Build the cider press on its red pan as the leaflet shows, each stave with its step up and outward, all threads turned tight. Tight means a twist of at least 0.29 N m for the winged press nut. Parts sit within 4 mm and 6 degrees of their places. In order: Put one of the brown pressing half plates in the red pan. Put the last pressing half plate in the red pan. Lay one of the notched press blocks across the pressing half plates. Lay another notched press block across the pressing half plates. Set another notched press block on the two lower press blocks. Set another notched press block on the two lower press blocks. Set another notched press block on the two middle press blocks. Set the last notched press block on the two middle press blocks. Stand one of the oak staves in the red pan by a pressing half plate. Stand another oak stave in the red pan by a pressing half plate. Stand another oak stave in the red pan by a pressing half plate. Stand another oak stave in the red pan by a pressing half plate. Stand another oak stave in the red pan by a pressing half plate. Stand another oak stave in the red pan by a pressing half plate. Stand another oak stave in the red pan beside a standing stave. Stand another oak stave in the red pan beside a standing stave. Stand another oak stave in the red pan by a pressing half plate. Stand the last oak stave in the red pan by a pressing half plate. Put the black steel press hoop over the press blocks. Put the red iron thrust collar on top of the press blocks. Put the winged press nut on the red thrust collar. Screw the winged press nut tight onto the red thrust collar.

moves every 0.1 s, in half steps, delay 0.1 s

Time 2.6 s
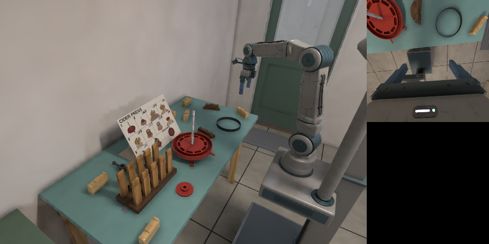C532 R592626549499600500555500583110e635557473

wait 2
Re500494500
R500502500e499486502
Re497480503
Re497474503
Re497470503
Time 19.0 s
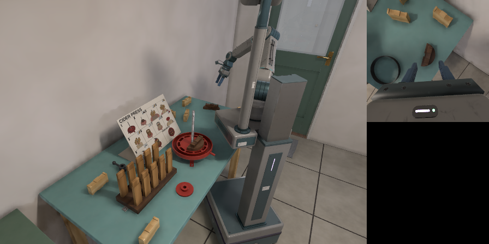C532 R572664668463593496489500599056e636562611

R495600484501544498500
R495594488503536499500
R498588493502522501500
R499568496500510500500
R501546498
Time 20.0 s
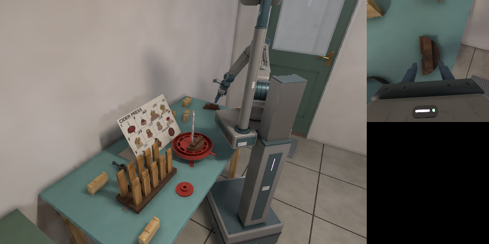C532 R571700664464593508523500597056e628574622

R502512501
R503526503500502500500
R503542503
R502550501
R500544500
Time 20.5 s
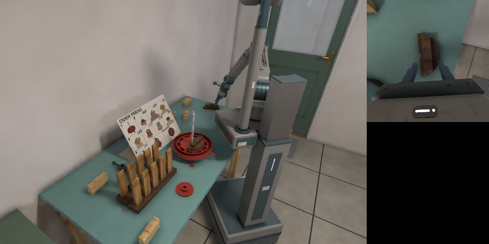C532 R571705664464593509523500597056e627578624

R500530500
R500516500
R500506500500500500460
R500500500500500500460
R500500500500500500460
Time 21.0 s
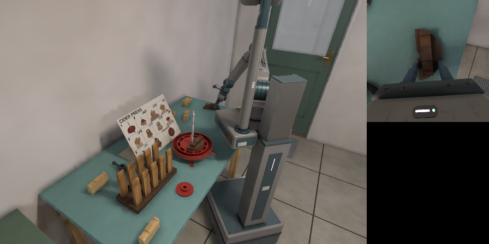C532 R571712665464593509523500597036e627584627

R500500500500500500474
R500496500
R500482500
R500468500
R496466492
R492472481
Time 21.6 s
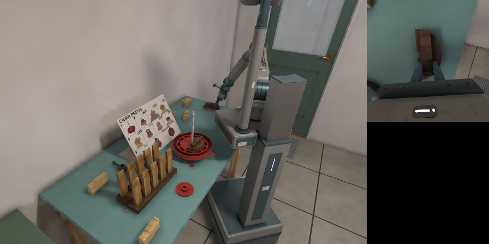C532 R571710665464593509523500597026e627581626

R480474456
R467472431500498500500
R458472413500494500500
R454474406500492500500
R453476403500492500500
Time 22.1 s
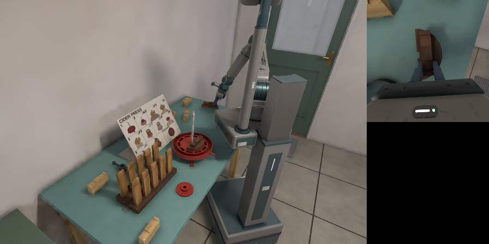C532 R565702651464593508522500598026e621571621

R449478404500492500500
R449480404497490501500
R449480404497488501500
R449480404500486500500
R447482403500484500500
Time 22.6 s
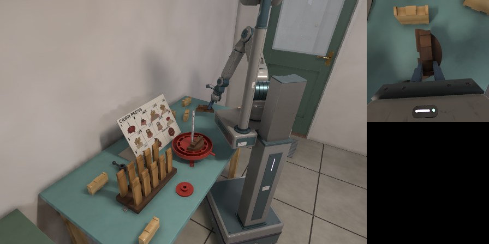C532 R551696625463593505513500599026e606561614

R445484403500484500500
R446484405500482500500
R447484403500480500500
R447486403499478502500
R447488403499476502500
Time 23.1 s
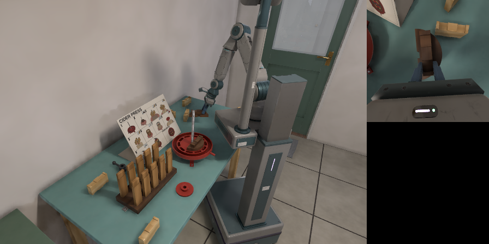C532 R538692601463593500499500600026e586554603

R447488403498474499500
R447488403500472500500
R449488402499470502500
R452490401499466502500
R454490399500462500500
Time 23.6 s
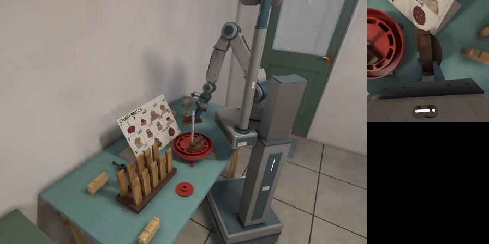C532 R522689572464593490472500596026e570552590

R457490396500458500500
R462490396500454500500
R472492397498448499500
R483492402497444501500
R496494421499450502500
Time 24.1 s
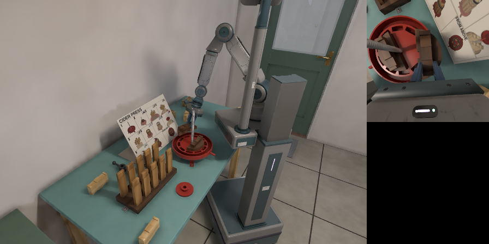C532 R511687544472593477436500577026e558552577

R507500444499460502500
R510510470500476500500
R507520490
R505524497
R503524499
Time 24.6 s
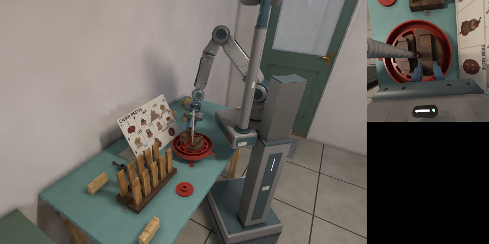C532 R512688531480593469416500554026e553555574

R503516499
hold
R502500501
hold
hold
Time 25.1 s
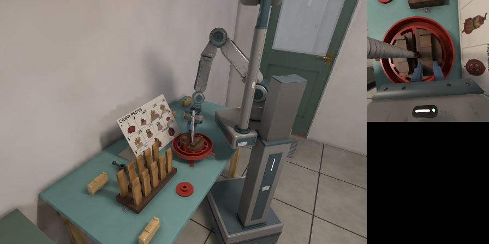C532 R512692531480593469416500554026e550557574

hold
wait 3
R505506497497500501500
R509514492
R508516494
R503512497500498500500
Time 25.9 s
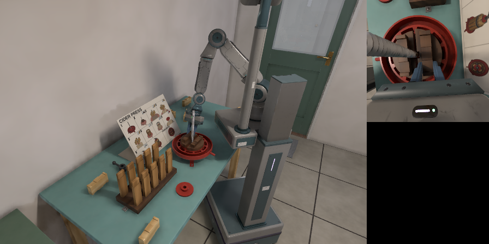C532 R513694530479593468416500554026e549559575

R501508498
R500508500
hold
hold
hold
R500500500500500500511
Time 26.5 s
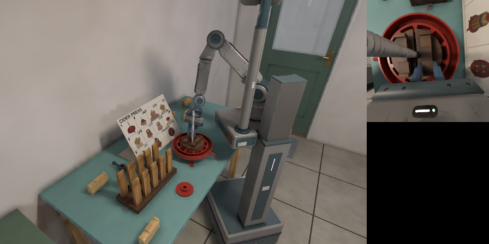C532 R513696530480593468416500554026e547561574

hold
hold
hold
R503492503
R506478508
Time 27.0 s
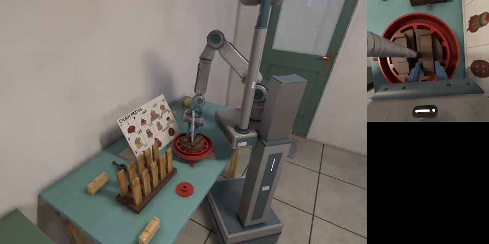C532 R513696530480593468416500554037e547561574

R508464513
R509458518
R506464533
R501476557503498497500
R495488580508494494500
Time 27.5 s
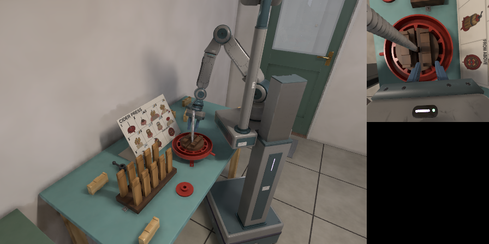C532 R515687536480593469416500554037e556554578

R492496596511490493500e526496525
R491500606515490492519e517498518
R491504608518488491500e506500508
R490506610525484489500e492502493
R490508612532478485500e477502474
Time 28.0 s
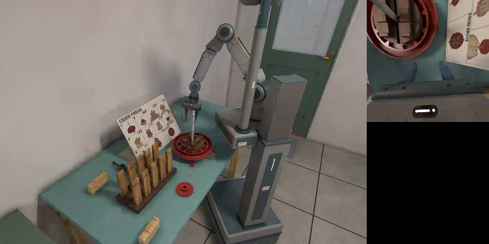C532 R513686560488597478412500547056e562553585

R489510614538476485500
R487514613543474484500
R485516613540476487500
R482514610530482493500
R484516604518488495500
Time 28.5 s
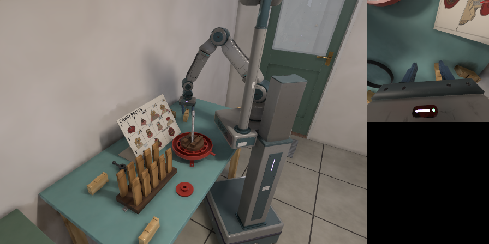C532 R510690594503599512403500525056e554556577

R484516598511494497500
R488518578506498500500
R492518550504498501500
R496520526
R498526508
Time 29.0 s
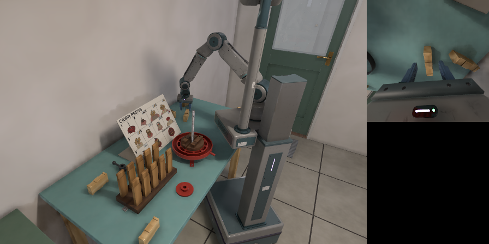C532 R507695614504598519402500521056e550564585

R499526502
R500514500
hold
R501500498
hold
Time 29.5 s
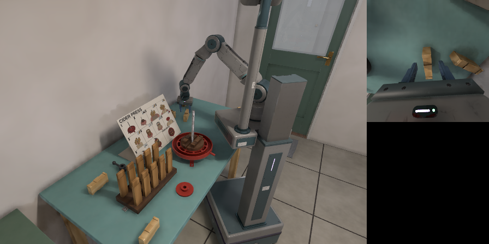C532 R507699615504598520402500521056e548567586

R500500500
hold
R500506500
R503520499500502500500
R503536499
R502550501
R502550501
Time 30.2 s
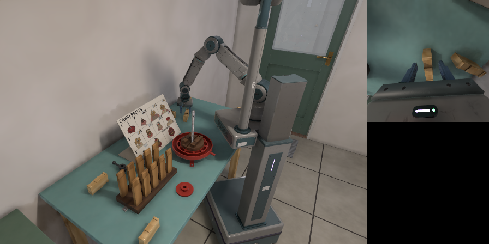C532 R507702614504598520402500521056e546570586

R503540499
R500522500
R500510500
R500502500500500500460
R500500500500500500460
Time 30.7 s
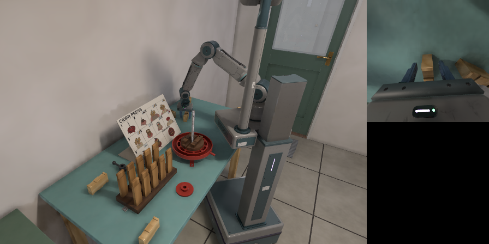C532 R507712614504598520402500521056e542577586

R500500500500500500461
hold
R502490501
R500472500
R502450492500508500500
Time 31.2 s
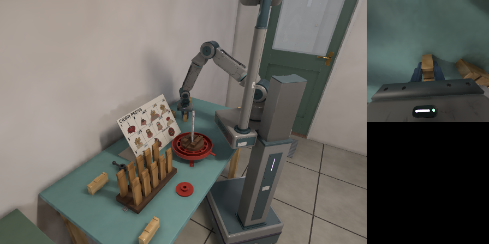C532 R507711614505598519402500521026e542576587

R507434477500522500500
R507430452500538500500
R501434425500556500500
R492444407500568500500
R482454400501570498500e488472427
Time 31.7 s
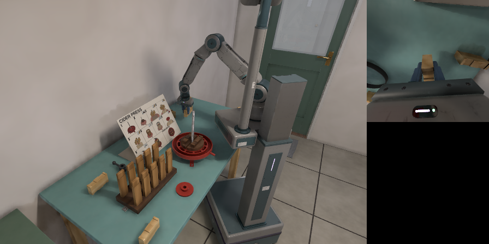C532 R508695605509598517412500547026e547564579

R476462398501568498500
R469466398500564500500
R465470399500562500500
R461472397500558500500
R459474397500556500500
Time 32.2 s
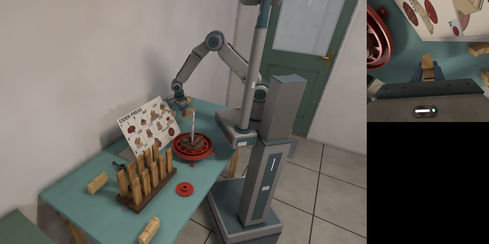C532 R501685577518598509456500590026e544558561

R457476398500554500500
R459478399500552500500
R459480397500550500500
R462478396500550500500
R466480395500550500500
